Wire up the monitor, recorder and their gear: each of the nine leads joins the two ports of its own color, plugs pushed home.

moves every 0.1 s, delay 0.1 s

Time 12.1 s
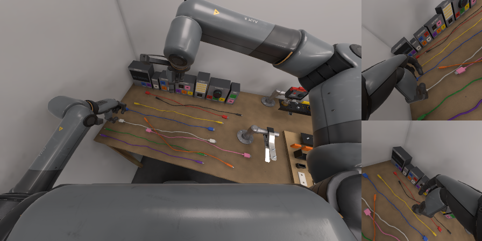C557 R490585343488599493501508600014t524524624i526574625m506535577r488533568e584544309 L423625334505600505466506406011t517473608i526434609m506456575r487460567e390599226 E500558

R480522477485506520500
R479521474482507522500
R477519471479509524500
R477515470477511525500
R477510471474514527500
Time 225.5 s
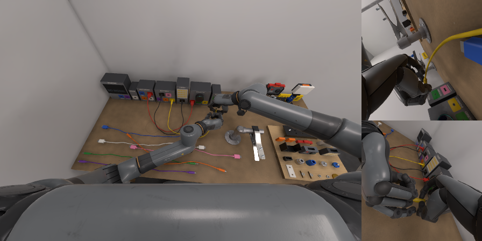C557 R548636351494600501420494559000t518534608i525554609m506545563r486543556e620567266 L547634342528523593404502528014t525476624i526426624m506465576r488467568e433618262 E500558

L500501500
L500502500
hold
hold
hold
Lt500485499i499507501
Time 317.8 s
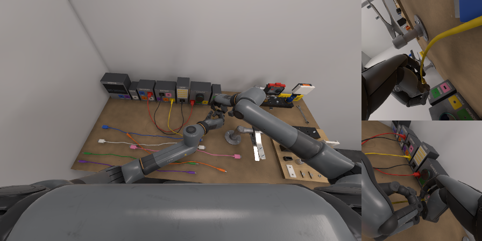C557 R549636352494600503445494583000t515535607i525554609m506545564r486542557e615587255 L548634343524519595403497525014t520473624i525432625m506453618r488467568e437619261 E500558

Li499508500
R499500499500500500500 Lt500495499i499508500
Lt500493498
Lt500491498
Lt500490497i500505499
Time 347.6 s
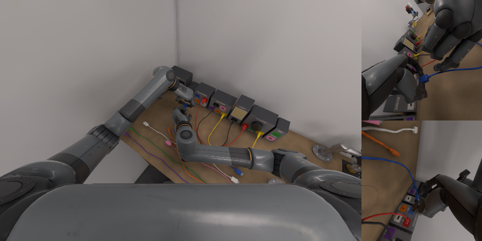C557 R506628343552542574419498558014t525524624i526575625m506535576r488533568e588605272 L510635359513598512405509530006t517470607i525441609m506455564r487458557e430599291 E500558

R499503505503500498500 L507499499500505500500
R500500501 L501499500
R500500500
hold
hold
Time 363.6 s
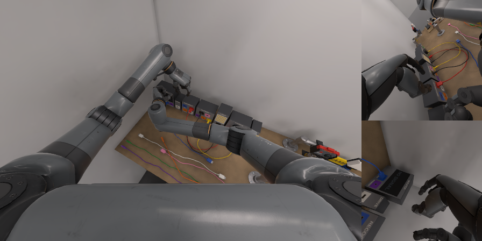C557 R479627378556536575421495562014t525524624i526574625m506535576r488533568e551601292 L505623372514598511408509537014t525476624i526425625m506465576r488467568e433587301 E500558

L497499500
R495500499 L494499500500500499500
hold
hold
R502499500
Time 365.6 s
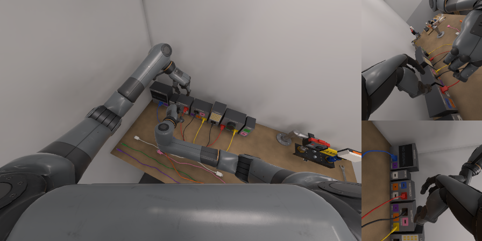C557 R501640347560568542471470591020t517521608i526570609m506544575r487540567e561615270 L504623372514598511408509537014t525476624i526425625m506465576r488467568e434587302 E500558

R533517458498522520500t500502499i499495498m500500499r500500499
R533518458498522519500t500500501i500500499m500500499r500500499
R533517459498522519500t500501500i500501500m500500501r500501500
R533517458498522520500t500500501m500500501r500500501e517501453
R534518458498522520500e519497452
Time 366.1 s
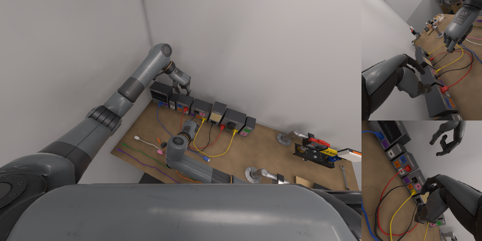C557 R518650323541589519521471593017t517523608i526569609m506544575r487541566e568621246 L504623372514598511408509537014t525476624i526425625m506465576r488467568e434587303 E500558

R534519457498522519500
R533519458499521519500t500500499
R532521460499520518500
R526528467498516515500
R518534476499512511500e511487474
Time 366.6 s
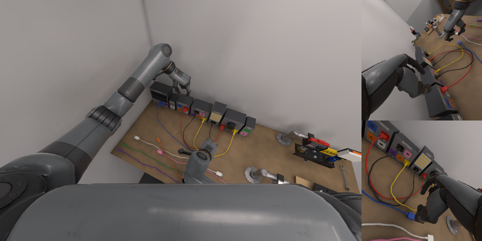C557 R535662300510599506563489577017t517523607i526569609m506544575r487540567e578616217 L504622372514598511408509537014t525476624i526425625m506465576r488467568e434587303 E500558

R510535487500507506500e506493489
R504531495e501499499
R501521499499501500500
R500509500
R500502500
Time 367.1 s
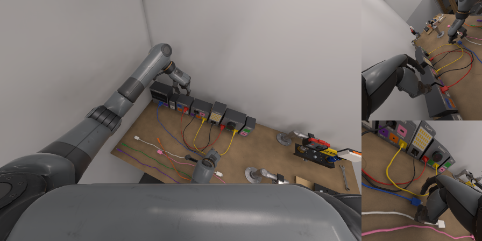C557 R539677295503600504570495571017t517523607i526569609m506544575r487540567e581612211 L504623372514598511408509537014t525476624i526425625m506465576r488467568e434587302 E500558

hold
hold
R500505501500499500500
R500510501
R500512500
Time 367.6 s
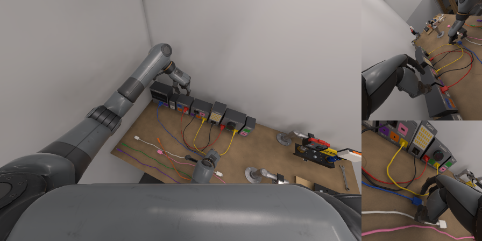C557 R539679295503600504570495571017t517523607i526569609m506544575r487540567e581613211 L504622372514598511408509537014t525476624i526425625m506465576r488467568e434587303 E500558

R500511500
R500506500501500501500
R500502500
hold
Rt500499501
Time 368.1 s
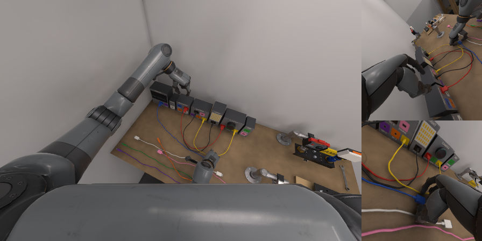C557 R539682296502600505570495571017t517523607i526569609m506544575r487540567e580613212 L504622372514598511408509537014t525476624i526425625m506465576r488467568e434587303 E500558

Rt500502500i500498500
Rt500505500i500495500
Rt500505500
Ri500495500
Rt500502500i500495500
Rt500502500
Rt500502500i500496500
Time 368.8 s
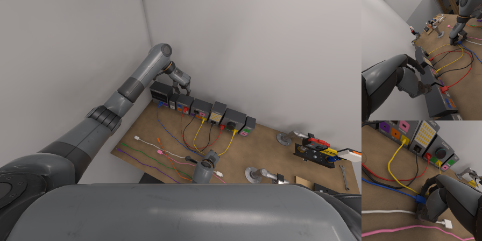C557 R539682296502600505570495571010t517528608i526564609m506544575r487540567e580613212 L504623372514598511408509537014t525476624i526425625m506465576r488467568e434587303 E500558

Rt500503500i500496500
Rt500499500i500496500
Rt500500499i500499499m500500499r500500499
Rt501503498i500496498m500500497r500500497
hold
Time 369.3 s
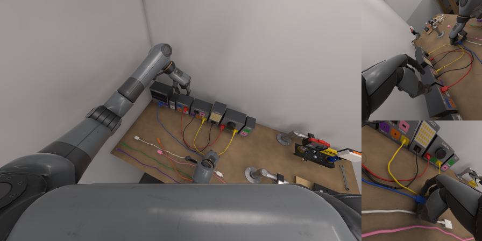C557 R539682296502600506570494571008t517528608i525561609m506544575r487540567e580613212 L504623372514598511408509537014t525476624i526425625m506465576r488467568e434587303 E500558

Rm500500497r500500497
Rt500503499m500500497r500500497
Rm500500497r500500497
R500501500m500500497r500500497
Rm500500497r500500497
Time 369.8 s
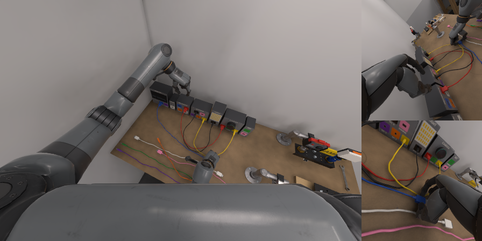C557 R539682295502600505570495571006t517530607i525560608m506544570r487540562e580613212 L504622372514598511408509537014t525476624i526425625m506465576r488467568e434587303 E500558

hold
Rt501503499m500500497r500501498
hold
hold
R500494499t501506498i500494498r500501500 L499501498501500500500
R499486500500499500500t501510496i499491496 L498502494503499500500
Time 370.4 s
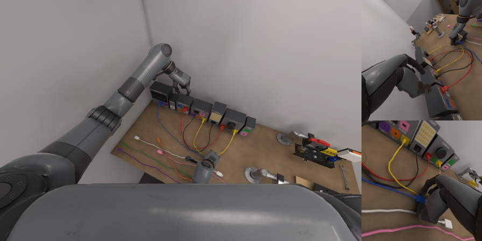C557 R539682296502600505570495571006t517530607i525560608m506544566r487541559e580613212 L504622372514598511408509537014t525476624i526425625m506465576r488467568e434587303 E500558

R497473504500496499500t501511496i499490495m500501499r500501499 L496504490506498499500
R494464508500491500500t502512496i499489495m500501498 L494507486509497499500
R489469515500483500500r500501498e514498512 L492509481511496499500
R484478522500476500500e518499523 L491511476513496498500
R482484525500473500500e519499527 L491512474515496498500
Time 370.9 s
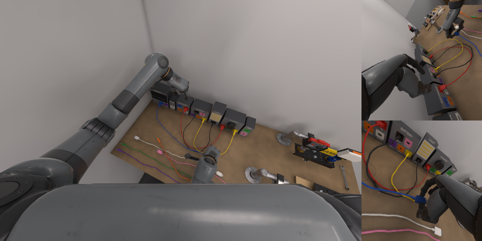C557 R536669299502600505559495581006t517530607i525560609m506545564r486543557e584612213 L502625366515596525406506533014t525476624i526425625m506465576r488467568e426596294 E500558

R482485526500473500500e518497528 L491513473516495498500
R482485526500473500500e518496530 L490513472517495498500
R482486525500472500500 L490513472517496498500
R482487525500472501500 L491513472516496497500
R482487526500472501500 L491513473516495497500
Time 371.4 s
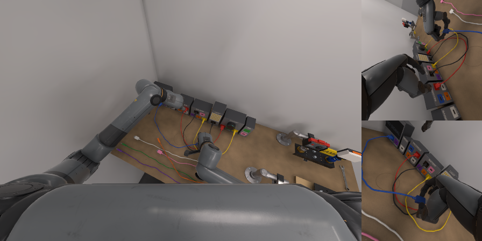C557 R526661313500600505511495599006t517530608i525560609m506545564r486543557e594610229 L496631353515583554403501526014t525476624i526425625m506465576r488467568e413609269 E500558

R482488527500473501500 L491514474516495498500
R482491527500473501500e513487543 L491514475517495498500e498509442
R481493527500472500500e511484546 L493513478517495498500
R481495527500472500500e508482546 L496513482517495498500
R482498528500473501500e504481546 L498515487516495497500
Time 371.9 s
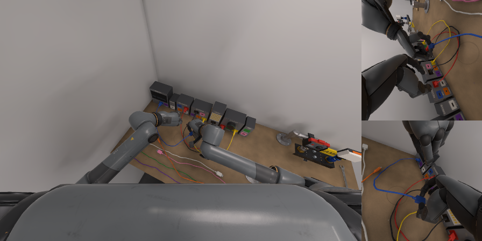C557 R515655328497600504458495591006t517530608i525560609m506545564r486543557e601604252 L491637340511561578401499515014t525476624i526425625m506465576r488467568e409614238 E500558

R481500528500473501500e500479548 L500516491516495497500
R481501529500473501500 L502516496517495498500
R481501529499473500500 L505515501516495498500
R481501529499473500500 L508514505514496498500
R481500528500474501500 L509513508513496498500
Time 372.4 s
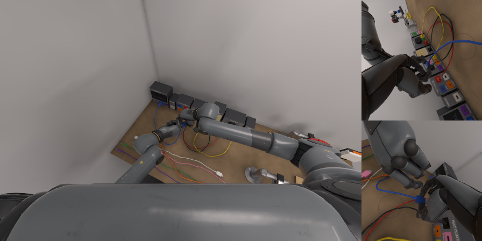C557 R504654343496600502419496558006t517530608i525560609m506545564r486543556e599592278 L491643336505534594400500505014t525476624i526425625m506465576r488467568e419616219 E500558

R485500524500479501500 L507511509510497498500
R489500518500484500500 L505507507507498499500
R492499510500490500500 L503503504
R496499503500495500500 L502502501502499500500
R499500500500498500500 L501500500
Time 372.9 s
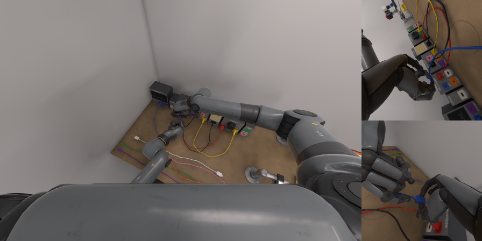C557 R497654354495600500403495526006t517530608i525560609m506545564r486543556e589582295 L494648340501518598400502500014t525476624i526425625m506465576r488467568e428618218 E500558

hold
hold
hold
hold
L502503503502500499500
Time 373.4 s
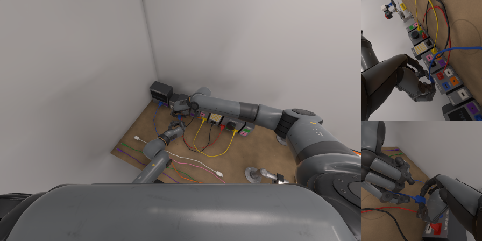C557 R496654354495600500403495524006t517530608i525560609m506545564r486543556e588582296 L494648340500517599400502500014t525476624i526425625m506465576r488467568e429618218 E500558

L503506507504500498500
L503508511504500497500
L503508514504500498500
L502505511
L501502505
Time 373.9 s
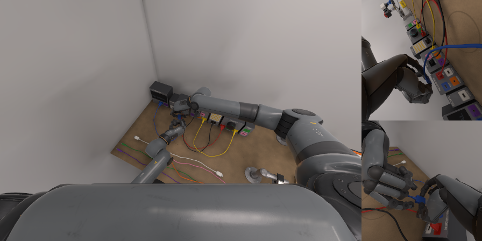C557 R496654355495600500403495524006t517530608i525560609m506545564r486543556e588582296 L496651344500511599400505500014t525476624i526425625m506465576r488467568e430620223 E500558

R500499500 L500500501500500499500
hold
hold
hold
Lt500493501i500507500
Lt500479498i499508501
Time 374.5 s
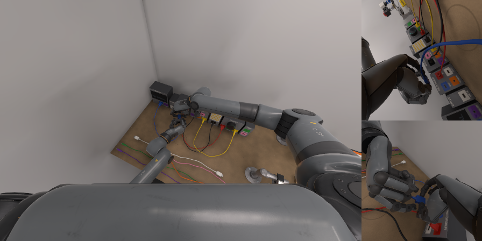C557 R496654355495600500403495524006t517530608i525560609m506545564r486543556e588582296 L496651346500511599400506500014t525476624i526425625m506465576r488467568e430620224 E500558

Li499516496
Li499516495
Lt501488497i499516495
Lt502487495i499515494
Lt502484493
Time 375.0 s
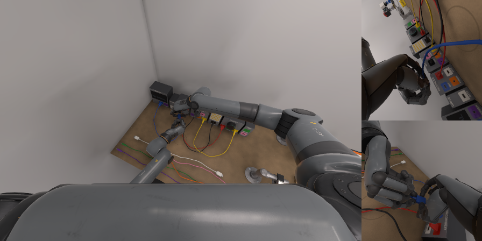C557 R496654355495600500403495524005t516531607i525560609m506545564r486543556e588582296 L496652345501511599400506500000t525459623i525439623m506465576r488467568e430620224 E500558

Lt502484492
Lt502483491
Lt502482490
hold
hold
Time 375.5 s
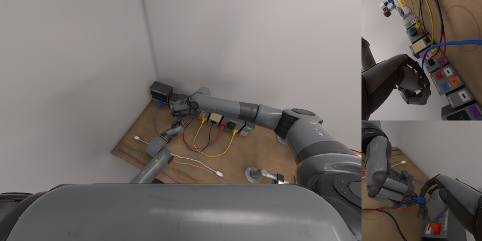C557 R496654355495600500403495524005t515531608i525560609m506545564r486543556e588582296 L496651346501511599400506500000t526456621i525438623m506465576r488467568e430620224 E500558

hold
hold
hold
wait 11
Rt503508496i499491495 L500499500
R500499499t501503499i500497499
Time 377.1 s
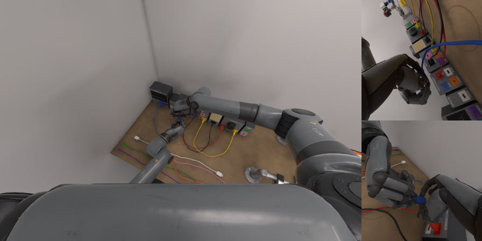C557 R496654355495600500403495524005t515531608i525560609m506545564r486543556e588582296 L496651346501511599400506500000t526455621i525437623m506465576r488467568e429620224 E500558

Rt500499500i500501500 L500498501
R500499500t500499500 L500498501
R500499500t500498500i500502500 L500498501
R500497500t500497500i500503500 L500498500
R500492502t501494500i501507500m500500502r500499502
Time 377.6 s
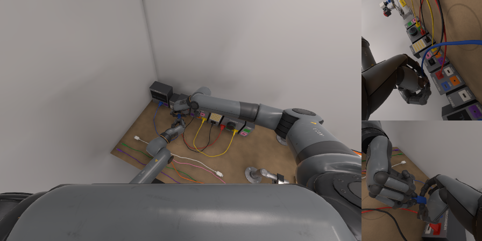C557 R496654355495600500403495524008t515529608i525561609m506545564r486543556e588582296 L496651346501511599400506500000t526455621i525437623m506465576r488467568e430620224 E500558

R503486505t502490500i501511500m500499505r500499505
R515480508i501511500m500498507r500497507
R528477511i501507500m500499507r500498507
R532479511t501498500m500500506r500499505
R528485507r500500503 L501500500
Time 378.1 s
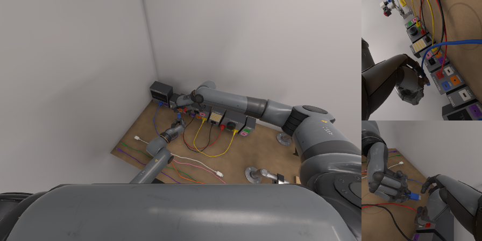C557 R503645358495600500403495524024t516519608i526574609m506543571r487540563e593577296 L496650346500511599400506500000t526455621i525437623m506465576r488467568e430620224 E500558

R518492504 L498501504499503500500
R508497502m500500501r500500501 L494502510498508501500
L488504518496515501500
L483507527495521501500
R499502501 L478510535494524501500e437449598
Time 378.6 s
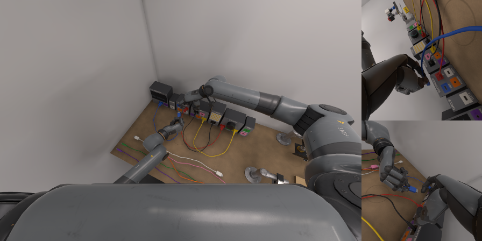C557 R511641360495600500403495524025t517518608i527575609m506544574r487540566e597574294 L494651350513513598401505512000t526455621i525437623m506465576r488467568e416617237 E500558

L477511540493524501500e466446593
R501501500 L484513538494519502500
L496514530496512502500
L502509518
R500500499 L502504507500502500500
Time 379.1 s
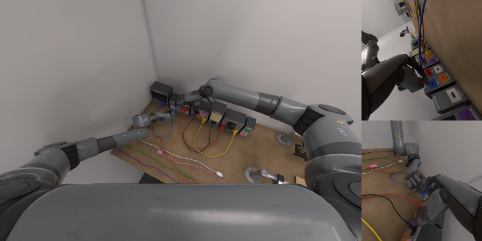C558 R511642360495600500403495524025t517518608i527575609m506544575r487540567e598574293 L489659366548523585412507547000t526455621i525437623m506465576r488467568e403597277 E500558

hold
L499501500
hold
hold
L501500500
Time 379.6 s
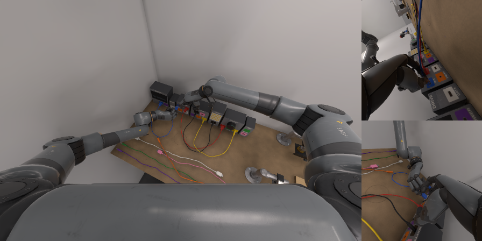C557 R511642360495600500403495524025t517518608i527575609m506544575r487540567e597574294 L489661369549523584413507549000t526455621i525437623m506465576r488467568e406597280 E500558

L502501500500501498500
L503502500501502497500
L504503500502503497500
L504503501501502497500
L503501502501501498500
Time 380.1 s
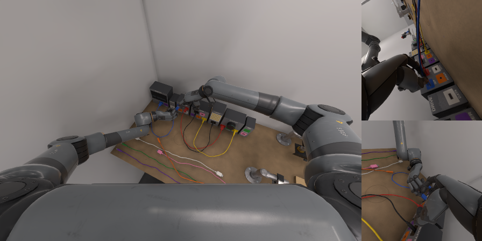C557 R511642360495600500403495524025t517518608i527575609m506544575r487540567e597574294 L490661369552520583415509552000t526455621i525437623m506465576r488467568e408598281 E500558

L502500502
L502500503
L501500503
L501500503
L502500504
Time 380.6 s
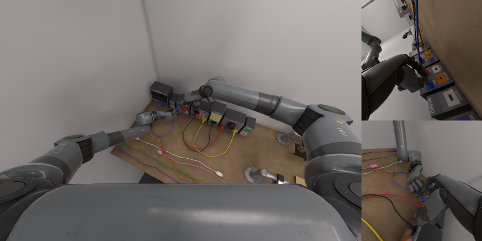C557 R511642360495600500403495524025t517518608i527575609m506544575r487540567e597574294 L492662370553519582416510553000t526455621i525437623m506465576r488467568e411599283 E500558

hold
hold
hold
hold
hold
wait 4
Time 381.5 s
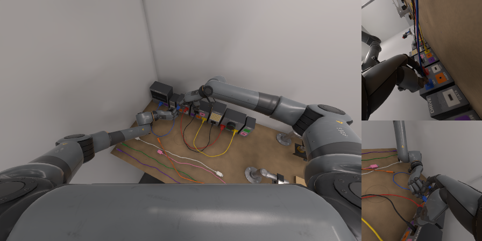C557 R511642360495600500403495524025t517518608i527575609m506544575r487540567e597574294 L492662371553519582416510553000t526455621i525437623m506465576r488467568e412599283 E500558

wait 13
L501499503
L502498505
L503498506500499500500
L503499508t499501501
R501501501 L503499510500499499500t499501502
L504498511t499499502
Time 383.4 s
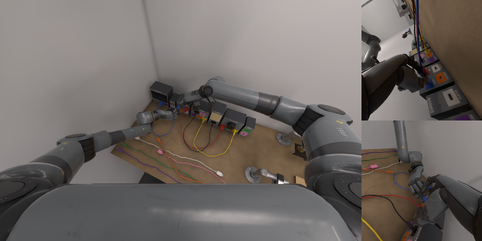C557 R511641361495600500403495524025t517518608i527575609m506544575r487540567e598574295 L493662372553519583415510552000t526456621i525438623m506465576r488467568e413599284 E500558

L504499510t499496500
L505498512t499494499
L506498513
hold
L505498510
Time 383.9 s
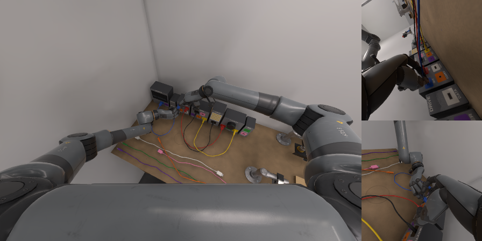C557 R512641361495600500403495524025t517518608i527575609m506544575r487540567e598575295 L493662373553519582415511552000t526456623i525437623m506465576r488467568e414599286 E500558

L505498508
R502502503 L504499506
R501501502 L503499504
L502499503
L502499503
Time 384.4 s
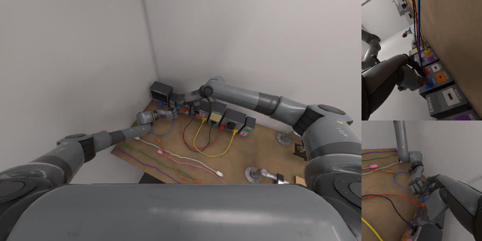C557 R511642360495600500403495524025t517518608i527575609m506544575r487540567e598574294 L492662372553519583415511552000t525456623i525438623m506465576r488467568e413599284 E500558

hold
L501499504
R500501501
Lt500511501i501494499
Lt502516500i501493499
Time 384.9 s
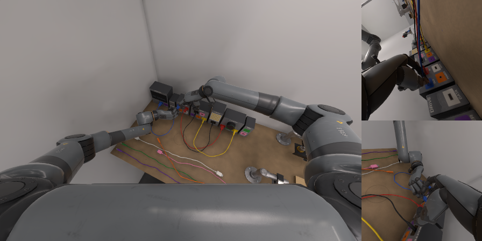C557 R511642360495600500403495524025t517518608i527575609m506544575r487540567e597574294 L492662371553519583415511552000t525457623i525438623m506465576r488467568e412599284 E500558

R500500501 Lt503516500i501493499
L501500501t501519500i501491500
Lt499507501i501489501
Lt498501501i501493502
Lt498497500i500498502
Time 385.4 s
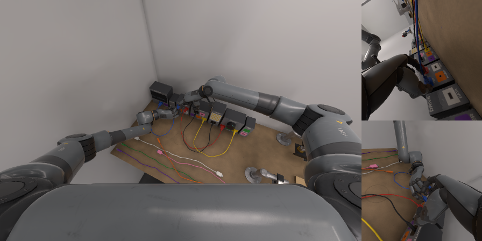C557 R511642360495600500403495524025t517518608i527575609m506544575r487540567e597574294 L492661372553519583415511552016t527478624i526425623m506465576r488467568e413599284 E500558

hold
Lt499500500i500502501
hold
R501500499 L501500500
hold
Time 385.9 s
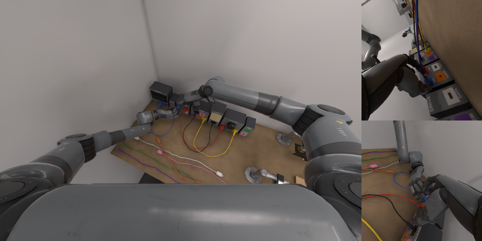C557 R511642360495600500403495524025t517518608i527575609m506544575r487540567e597574294 L492662372553519583415511552014t525475624i526425625m506465576r488467568e413599283 E500558

hold
Lt495498500i499507500m500499508
Lm500496511
Lm500496511
Lm500494511
Lm500496508
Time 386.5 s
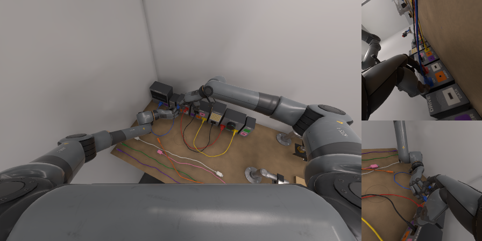C557 R511642360495600500403495524025t517518608i527575609m506544575r487540567e597574294 L493662372553519583415511552010t520474624i525431625m506462586r488467568e413599284 E500558

Li500501500m500498507
Li500502500m500499505
Lm500500505
Li500502499m500499505
Lm500499505
Lm500499505
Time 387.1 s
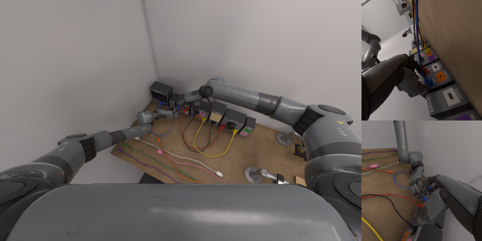C557 R511642360495600500403495524025t517518608i527575609m506544575r487540567e597574294 L493661372553519583415511552012t520474624i525432625m506458600r488467568e413599284 E500558

Lm500499505
Li500500501m500499505
Lm500499505
Li500499501m500499505
L500499500m500498505e504509492
Li500500499m500498505e508515487
Lm500498505e510516486
